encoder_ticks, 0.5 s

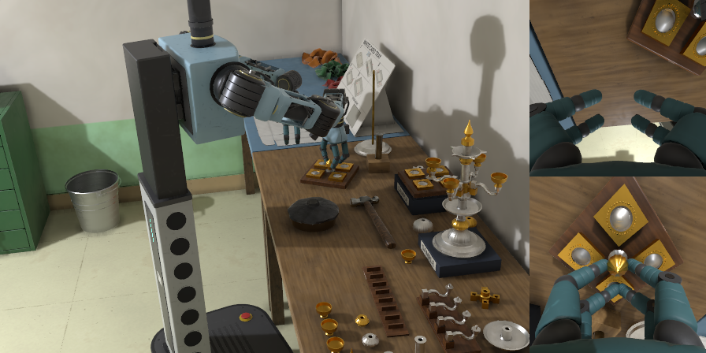R joints 61 -8 -81 51 60 -82 -35, 480 70 47, -1 0 -100, -7 100 0, 19, tips 19 -18 130, 19 18 131, -19 5 126, -19 -4 126. L joints 53 59 -78 115 65 -80 123, 395 222 76, 0 0 -100, -39 -92 0, 34, tips 19 25 110, 19 -25 109, -19 -25 110, -19 25 110. Torso joints 727. Base. Camera -417 -1636 967, 32 84 -45, 92 -38 -6
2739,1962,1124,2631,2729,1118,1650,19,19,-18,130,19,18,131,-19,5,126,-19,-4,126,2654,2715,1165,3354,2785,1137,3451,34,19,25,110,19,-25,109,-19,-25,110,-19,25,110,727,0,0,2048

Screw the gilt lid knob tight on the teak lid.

2711,1987,1153,2669,2687,1108,1920,5,18,17,110,18,-30,92,-19,-28,98,-19,28,98,2654,2715,1165,3352,2786,1136,3450,34,19,26,110,19,-25,109,-19,-25,110,-19,25,110,726,0,0,2048
